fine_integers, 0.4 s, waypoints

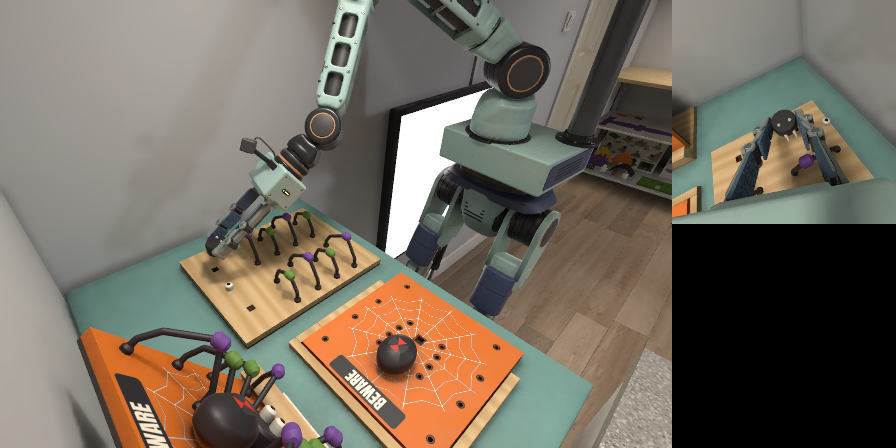R 693 -118 76, 76 -12 -64, -17 -99 0, 40. Camera 848 439 486, -50 -66 -57, -80 60 2
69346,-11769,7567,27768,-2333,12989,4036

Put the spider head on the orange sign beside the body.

64514,-3183,11567,27794,-2234,12972,3481
